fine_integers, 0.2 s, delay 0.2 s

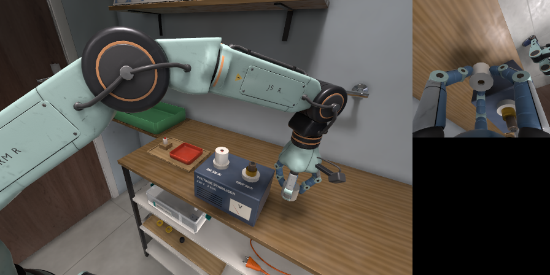R 343 -551 121, 3 -4 -100, -20 98 -4, 35, tips 0 -25 146, 22 13 146, -22 12 146. Base. Camera -73 -426 486, 83 23 -50, 28 -96 2
34329,-55052,12134,-3168,30985,-631,3490,0,-2547,14554,2193,1280,14554,-2244,1207,14573,0,0,0

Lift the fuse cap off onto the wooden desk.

33466,-58808,4788,-1933,30922,-988,2000,0,-1145,13947,451,229,13668,-477,226,13706,4,-4,1
